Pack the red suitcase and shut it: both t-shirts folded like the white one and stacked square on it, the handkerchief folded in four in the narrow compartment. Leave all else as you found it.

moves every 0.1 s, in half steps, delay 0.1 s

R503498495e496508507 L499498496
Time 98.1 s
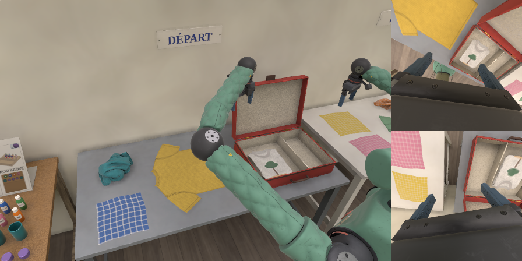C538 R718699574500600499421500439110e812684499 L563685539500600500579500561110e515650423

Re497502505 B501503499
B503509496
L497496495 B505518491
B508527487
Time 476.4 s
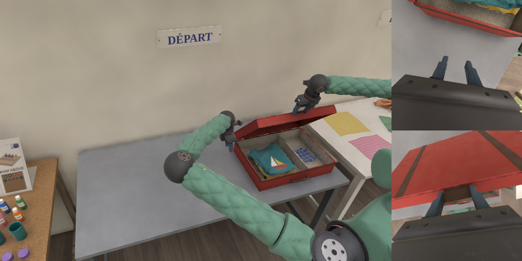C538 R643699544491596527595500531060e773655514 L553752533517598506531500405041e491672417

R499496498500500500500
hold
R499498496
R503504488
R505512479
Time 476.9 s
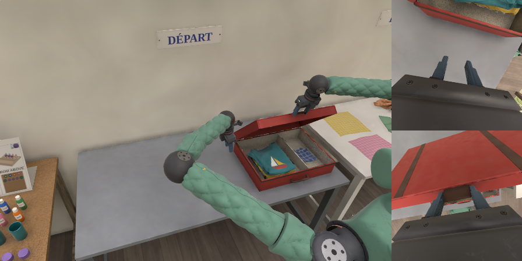C538 R643699543491596527595500531060e773655514 L554752533517598506531500405041e491672417

R510522467
R512528460496500499500
R513536454
R514542450e503516503
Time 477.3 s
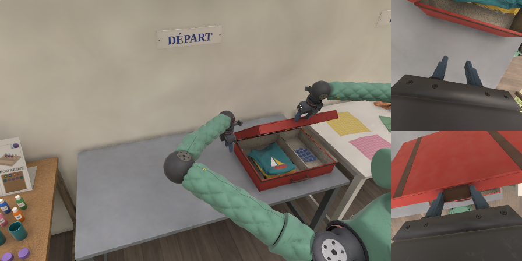C538 R645704537491596527595500531060e775657514 L553752533517598506531500405041e491672417

R514546450e506514501
R513548454
R513550456496500499500
R513552456 L500498498
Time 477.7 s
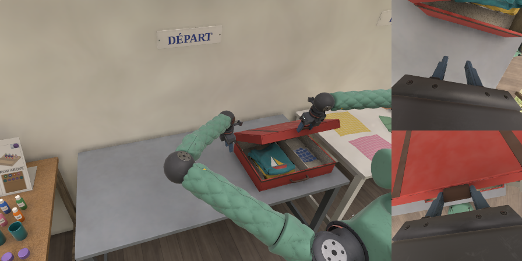C538 R648715527491596527595500531060e779660513 L553752533517598506531500405041e491672417

R512554460496500499500
R511556462
R511558464e496522509
R510558465496500499500
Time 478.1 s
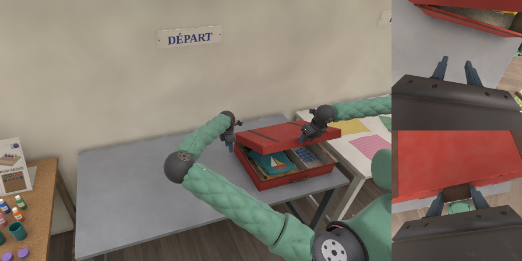C538 R651727519492596525595500531060e780665514 L554752533517598506531500405041e492672417

R510558467
R509562469
R508558473
R508556477496500499500e489524512
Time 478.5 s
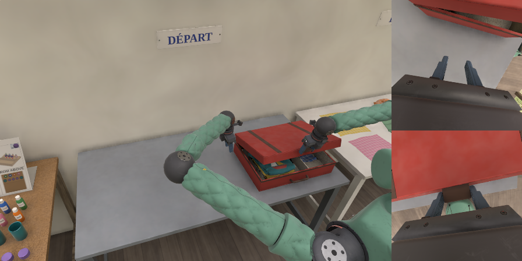C538 R653740512492597524595500531060e781670515 L554752533517598506531500405041e492672417

R507552481e491520510
R506548483
R506544485
R505542487
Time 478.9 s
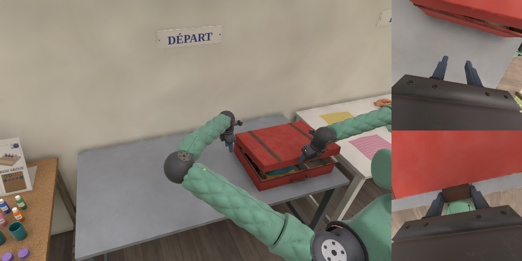C538 R654751509492597523595500531060e780674517 L553753533517598506531500405041e492672417

R503538488496500499500
R502532492
R502528492e490514508
R501526494
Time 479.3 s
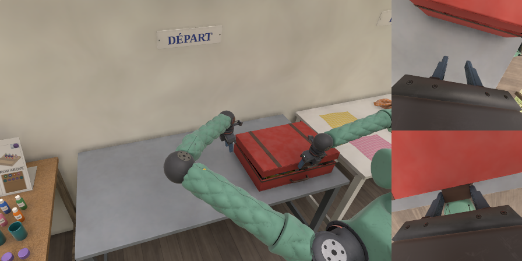C538 R655760507493597522595500531060e779679519 L554752533517598506531500405041e491672417

R501520494
R501516496
R501512496
R501508496
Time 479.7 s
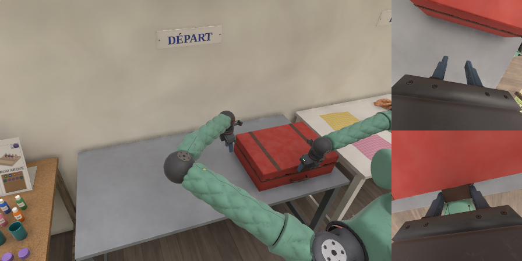C538 R655765506493597522595500531060e778681519 L554752533517598506531500405041e492672417

R500504498
R500504498
hold
hold
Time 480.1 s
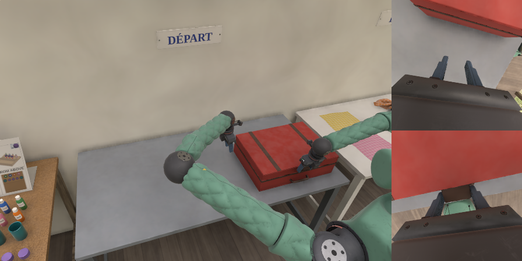C538 R655765506493597522595500531060e778682520 L554752533517598506531500405041e492672417

R500504498498500500530
hold
hold
hold
R501492496 L499494496500500500505
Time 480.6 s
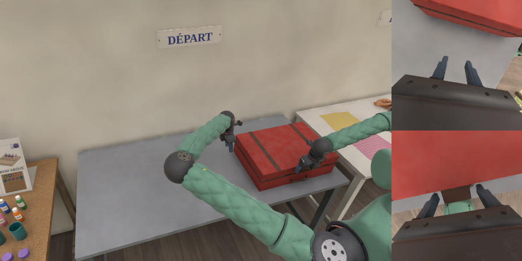C538 R655766506493597521595500531090e778682520 L554753533517598506531500405041e492672417

R501478494 L495484488
R502458492500500500506 L488470481500500502517
R504434493500498498500e504468493 L483454469
R507418498499496498500e512460486 L479442460500500502513
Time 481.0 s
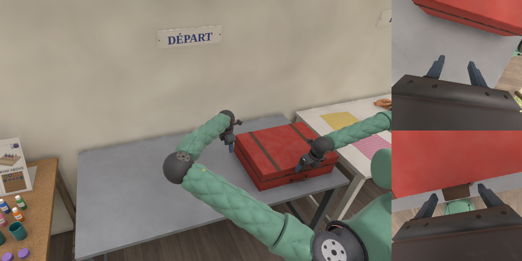C538 R655762506493597521595500531096e779681519 L552750532516599505531500405058e491671415

R519414509495494497500e528468478 L476438455500498502500
R533420518493492496503e546482470 L474442453499498504510
R543428527493492496500e551492467 L476444453499500504500
R550430531493492496500e552498465 L477446449497500503506
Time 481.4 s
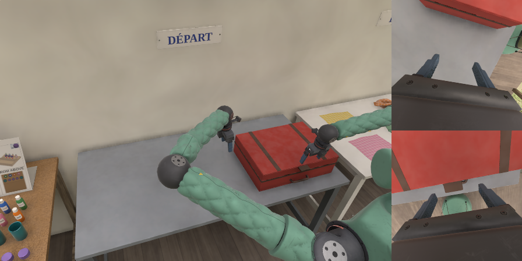C538 R659745507494598518594499535099e786673513 L547738523514599505532501405081e487666406

R553432529495492497500e550498465 L478448447497500503500
R553430527495490497500 L479448443499500504505
R552434525495492497500 L479452442499500504500
R551432527497492497500 L480452438497500503505e490488456
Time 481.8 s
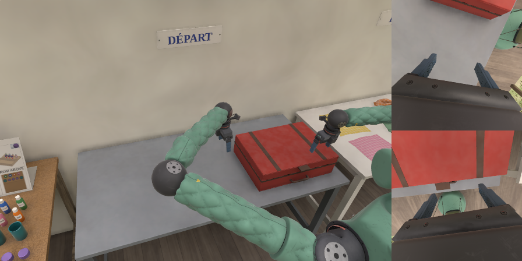C538 R670731514495599513591499541099e799673504 L543727512512599505532500405092e484662394

R556434526497492497500 L480456438497500503500e492488457
R556438524497492495500 L484460439499500504503e492492457
R547452519497494497500 L488468448
R536464515499496498500 L488476462
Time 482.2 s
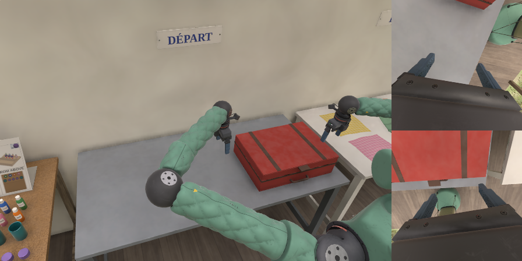C538 R683716520497600509588498547099e810675495 L538717498509600504532501405100e481659379

R519482507 L494488480
L498496493
hold
R499498498
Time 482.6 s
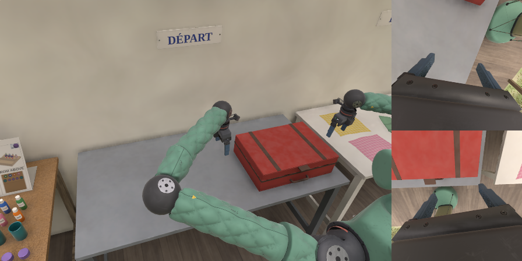C538 R687713522497600509588498548099e811675494 L537715494509600503532501405100e480660377

R499496496500500500500
hold
hold
L501498496
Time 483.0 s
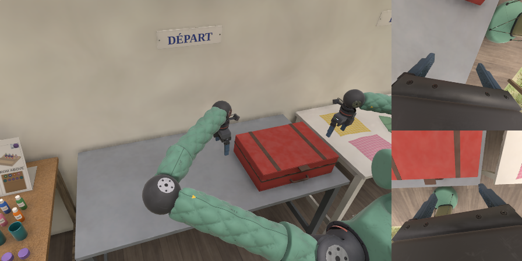C538 R687713522497600508588498548099e811675494 L537715494509600503532500405100e480659377

hold
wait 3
L499496496
hold
hold
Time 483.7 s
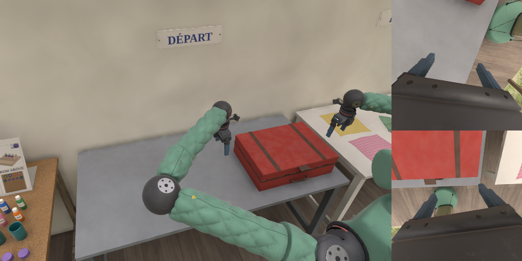C538 R687713522497600508588498548099e811675494 L537715494509600503532500405100e480660377

L500498498
R500498498
hold
hold
